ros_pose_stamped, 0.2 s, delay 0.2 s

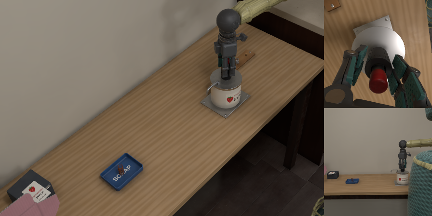R 714 -154 185, 0 0 -100, -56 83 0, 52. Base. Camera 272 1220 1502, 33 -60 -73, -91 -41 -7
pose: {position: {x: 0.7141, y: -0.1536, z: 0.1845}, orientation: {x: -0.291, y: 0.957, z: 0.001, w: 0.001}}
gripper: {position: 0.0517}
base: {forward: 0.0000, left: 0.0000, turn_left: 0.000}

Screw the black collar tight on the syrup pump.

pose: {position: {x: 0.7142, y: -0.1539, z: 0.1844}, orientation: {x: -0.290, y: 0.957, z: 0.002, w: 0.002}}
gripper: {position: 0.0302}
